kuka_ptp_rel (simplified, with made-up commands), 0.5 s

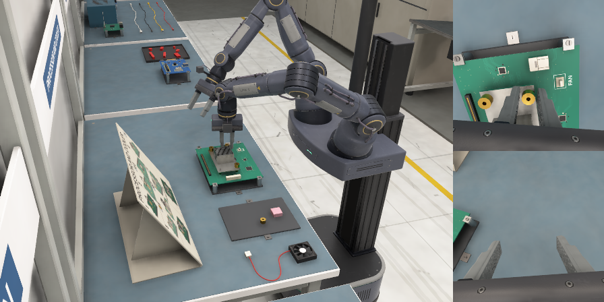R joints 0 24 -12 112 44 10 103, 544 -237 116, 60 22 -77, 34 -94 0, 78. L joints -5 57 36 84 -52 68 -47, 492 -11 67, 0 -1 -100, -96 28 0, 24. Torso joints 524. Base. Camera 957 1341 908, -28 -81 -52, -95 32 0

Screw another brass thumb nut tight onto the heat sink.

R: PTP_REL {A1 -0.38, A2 -0.10, A3 -0.39, A4 -0.03, A5 -0.17, A6 0.17, A7 0.28}
L: PTP_REL {A1 -6.31, A2 -3.19, A3 -10.69, A4 0.21, A5 8.40, A6 -4.75, A7 55.35}
SET_torso({t1 -0.9})
